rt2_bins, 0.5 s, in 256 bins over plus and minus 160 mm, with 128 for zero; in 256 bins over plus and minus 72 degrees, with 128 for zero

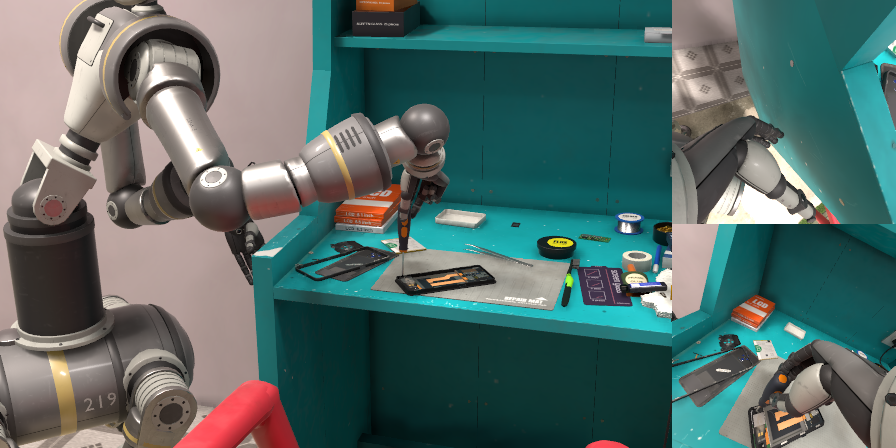R 520 -482 874, -20 22 -95, 77 64 -1, 14, tips 11 25 104, 20 53 106, 5 51 106, -8 36 47, -18 35 43. L 356 -233 727, -15 -90 -41, -48 -30 83, 81, tips 13 10 103, 18 -89 104, 3 -89 105, -11 -90 102, -24 -88 86. Camera -230 -1834 1407, 39 86 -34, 90 -43 -3

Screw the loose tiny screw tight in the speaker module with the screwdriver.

0 128 128 132 128 128 128 255 130 141 121 127 120 125 127 121 125 127 128 129 128 128 128 128 128 128 128 128 128 0 128 128 128 128 128 128 128 128 128 128 128 128 128 128 128
